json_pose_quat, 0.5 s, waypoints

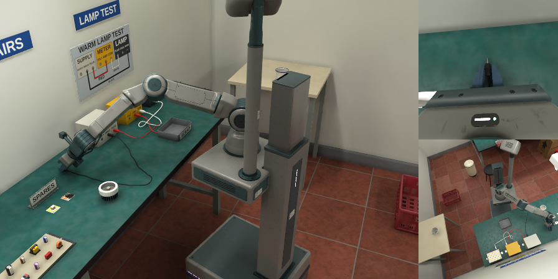R 627 526 16, 62 17 -76, 25 -97 -1, 15. Base. Camera -769 1279 1008, 53 -68 -51, -79 -61 -1
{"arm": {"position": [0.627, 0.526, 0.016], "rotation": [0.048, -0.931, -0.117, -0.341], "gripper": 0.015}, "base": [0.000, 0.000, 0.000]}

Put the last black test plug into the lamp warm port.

{"arm": {"position": [0.627, 0.520, 0.053], "rotation": [0.049, -0.932, -0.117, -0.340], "gripper": 0.000}}
